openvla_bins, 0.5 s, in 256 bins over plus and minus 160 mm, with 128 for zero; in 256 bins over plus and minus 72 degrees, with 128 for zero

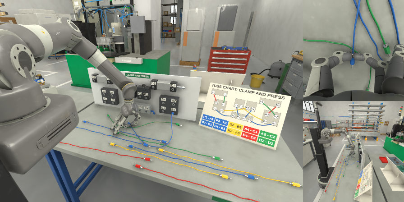R -145 169 1006, -2 90 43, -84 22 -49, 3, tips 0 -15 158, 30 118 163, 0 10 159, -30 116 165. Base. Camera 1392, -2 -89 -45

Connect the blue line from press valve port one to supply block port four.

128 106 116 128 128 128 0 128 129 128 128 122 131 128 127 128 128 120 133 128 128 128
